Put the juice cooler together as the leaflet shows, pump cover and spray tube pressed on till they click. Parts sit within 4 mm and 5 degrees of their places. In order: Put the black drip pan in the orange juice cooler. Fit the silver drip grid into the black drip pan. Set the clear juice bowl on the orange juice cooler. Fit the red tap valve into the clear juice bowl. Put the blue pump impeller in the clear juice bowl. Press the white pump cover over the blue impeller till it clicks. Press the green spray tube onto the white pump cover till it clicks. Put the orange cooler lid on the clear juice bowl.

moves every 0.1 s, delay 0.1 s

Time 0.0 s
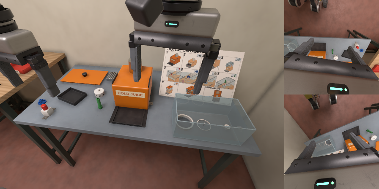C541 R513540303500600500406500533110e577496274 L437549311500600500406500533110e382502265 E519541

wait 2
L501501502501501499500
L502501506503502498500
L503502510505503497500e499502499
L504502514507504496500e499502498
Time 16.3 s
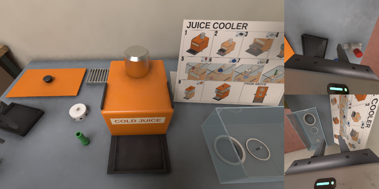C551 R584527313499599515495485599040e624509257 L399596289500600500475500403036e372537222 E500551

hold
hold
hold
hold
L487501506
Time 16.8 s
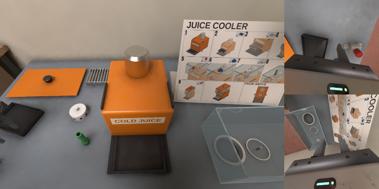C551 R586527313500599516498484599040e625509256 L399596289500600500475500403036e372537222 E500551

L474502512
L465503516
L464505517500500501500
L473516513
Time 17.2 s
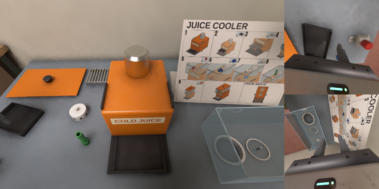C551 R586527313500599516498484599040e625509256 L388597294500600500475500403036e372536224 E500551

L485527507
L494527502
L498520500e498492506
L500511500e499493504
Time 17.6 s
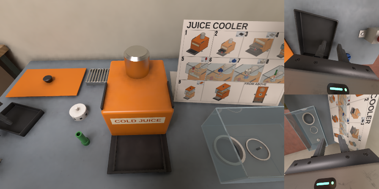C551 R586527313500599516498484599040e625509256 L382606297500600500475500403036e371533228 E500551

Le500499501
hold
L500499499500500500464
L500500499
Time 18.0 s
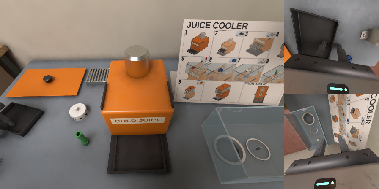C551 R586526313500599516498484599040e625509256 L382608297499600500475500403034e371532229 E500551

hold
hold
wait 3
Le499496502
hold
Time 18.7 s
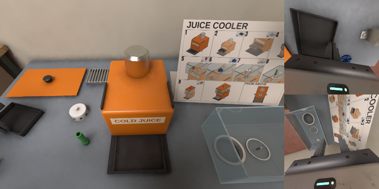C551 R586526313500599516498484599040e625509256 L382608297500600500475500403002e371532229 E500551

Le499495503
hold
Re500500499 Le500494503
hold
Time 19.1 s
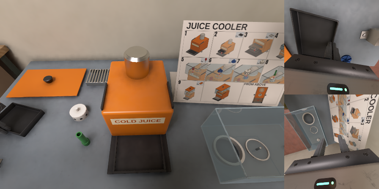C551 R586527313500599516498484599040e625510256 L382609297500600500475500403002e371531229 E500551

hold
Re500500499 Le500495502
L501493500
L502481500
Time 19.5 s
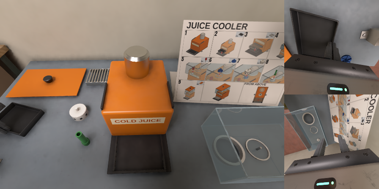C551 R586527313500599516498484599040e625509256 L382608297500600500475500403002e371528230 E500551

L510469499497500499500
L526464495491500496500
L538463494486500495500
L543463493485500495500
